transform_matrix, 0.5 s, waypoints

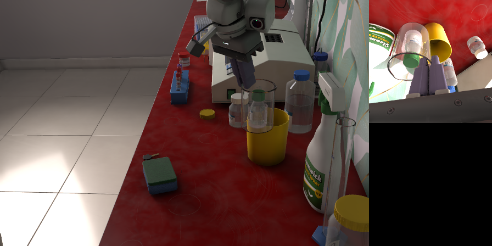R 701 -70 232, 31 0 -95, -2 100 0, 6. Camera 94 -654 594, 53 70 -48, 78 -62 -6
matrix: -0.950 -0.016 0.312 0.701 -0.017 1.000 0.001 -0.070 -0.312 -0.004 -0.950 0.232; gripper: 0.006

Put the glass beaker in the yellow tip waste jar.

matrix: -0.940 -0.113 0.321 0.741 -0.107 0.994 0.038 -0.056 -0.323 0.001 -0.946 0.235; gripper: 0.000
